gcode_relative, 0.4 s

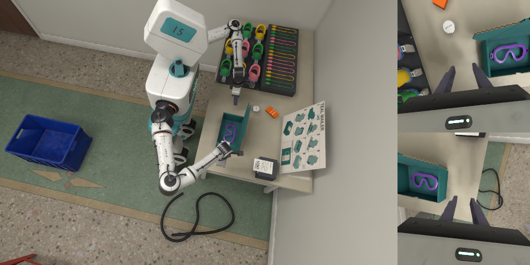R 379 -259 922, 6 17 -98, 0 -99 -17, 40. L 392 170 904, 13 -1 -99, -2 -100 1, 54. Base. Camera 313 -688 2159, -8 41 -91, 97 24 2

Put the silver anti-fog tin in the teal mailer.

T2 G91 G1 X69.0 Y50.5 Z2.5 A0.1 B0.1 C-0.2 S74.7
